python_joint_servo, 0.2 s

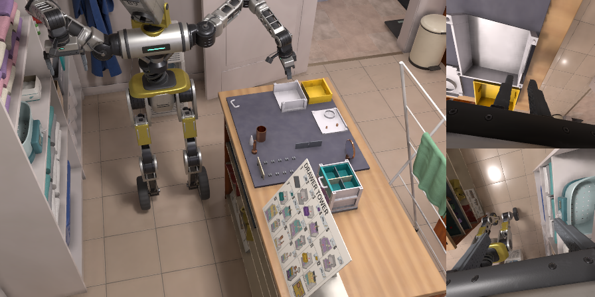R joints 2 136 25 93 -40 105 -159, 321 -336 458, 0 0 -100, 0 -100 0, 110. L joints 73 134 -91 116 83 -70 -105, 121 601 122, 0 20 -98, -100 1 0, 26. Torso joints 459. Base. Camera 1843 -71 1547, -67 14 -73, 21 98 -1
right.servo_j([0.027, 2.381, 0.429, 1.632, -0.692, 1.840, -2.779])
right.gripper.move(0.110)
left.servo_j([1.271, 2.334, -1.585, 2.022, 1.453, -1.218, -1.837])
left.gripper.move(0.026)
torso.move(0.459)
base.move(0.000, 0.000, 0.000)

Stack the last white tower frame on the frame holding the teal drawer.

right.servo_j([0.029, 2.381, 0.429, 1.633, -0.692, 1.840, -2.778])
left.servo_j([1.284, 2.300, -1.714, 2.012, 1.378, -1.116, -1.794])
